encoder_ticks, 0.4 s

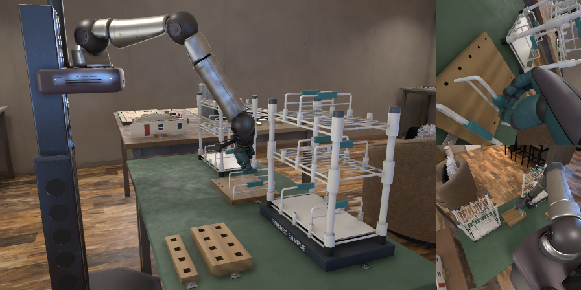R joints 41 88 10 62 -135 -49 6, 570 -188 102, 42 0 -91, -1 100 0, 8, tips 15 34 125, 24 57 125, 6 57 126, -10 43 56, -21 41 52. Torso joints 887. Base. Camera 83 -1282 481, 31 92 -23, 95 -32 -1
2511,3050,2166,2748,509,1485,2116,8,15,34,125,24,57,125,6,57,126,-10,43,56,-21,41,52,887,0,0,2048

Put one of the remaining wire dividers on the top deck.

2512,2923,2163,2859,518,1480,2134,0,16,44,122,23,53,124,6,53,124,-10,43,56,-20,41,53,887,0,0,2048
